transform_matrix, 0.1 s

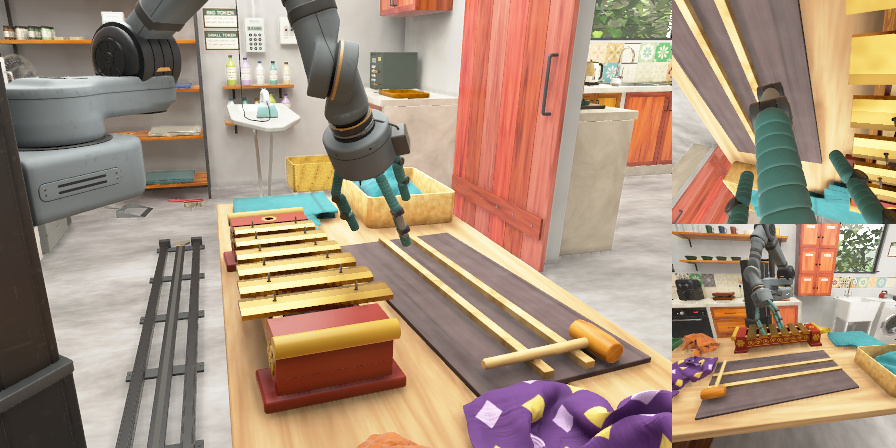R 403 -358 160, 52 -7 -85, -83 16 -53, 105. Base. Camera -376 -694 440, 83 46 -32, 49 -87 0
matrix: -0.174 -0.833 0.525 0.403 -0.984 0.163 -0.066 -0.358 -0.030 -0.528 -0.849 0.160; gripper: 0.105
base: 0.000 0.000 0.000

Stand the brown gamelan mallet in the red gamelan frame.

matrix: -0.267 -0.816 0.512 0.404 -0.963 0.236 -0.126 -0.410 -0.018 -0.527 -0.849 0.157
